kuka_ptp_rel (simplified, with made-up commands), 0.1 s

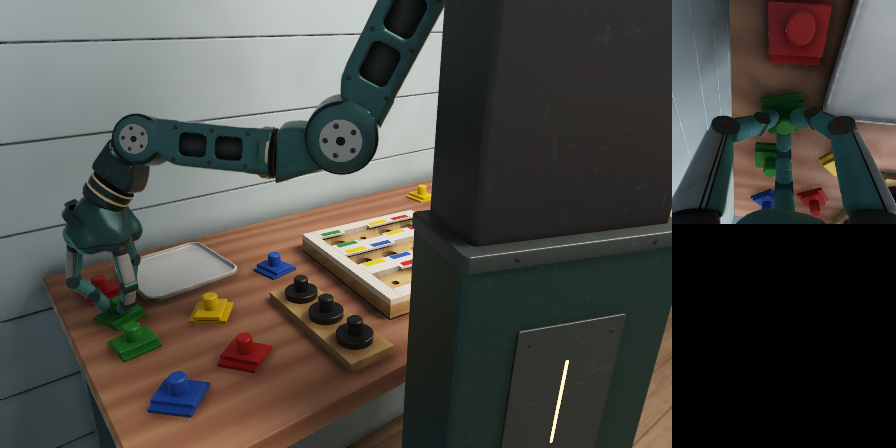R joints -71 19 76 16 -58 154, 209 453 31, 0 0 -100, 5 -100 0, 16, tips 0 -16 152, 15 9 152, -15 8 152. Torso joints 772. Base. Camera -502 312 411, 90 -24 -37, -26 -97 0

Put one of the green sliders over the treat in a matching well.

PTP_REL {A1 0.28, A2 -0.68, A3 3.16, A4 -0.55, A5 -2.33, A6 1.02}
GRIP(1.6)
